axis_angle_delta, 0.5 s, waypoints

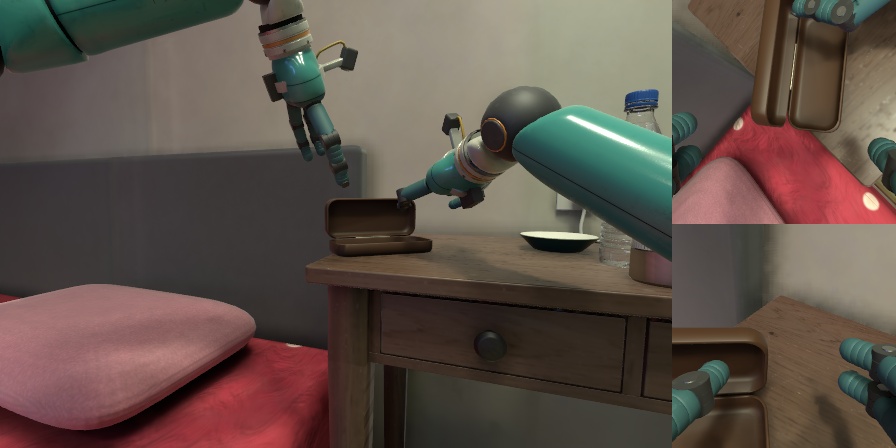R 761 96 841, 82 45 -34, 52 -84 14, 69, tips 0 -44 145, 12 43 146, -12 43 146. L 640 228 898, 53 -9 -84, -69 -63 -37, 108, tips 0 63 145, 12 -62 147, -12 -62 147. Camera 169 33 853, 93 36 -9, 36 -93 0

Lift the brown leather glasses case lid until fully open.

right position: 0.4 0.3 0.2; rotation: 0.65 -0.62 0.45 0.1; gripper: 7.0; thumb: 0.0 0.0 0.0; index: 0.0 0.0 0.0; middle: 0.0 0.0 0.0
left position: -0.7 0.6 0.1; rotation: -0.04 -0.99 0.12 3.5; gripper: 10.8; thumb: 0.0 0.0 0.0; index: 0.0 0.0 0.0; middle: 0.0 -0.1 0.0
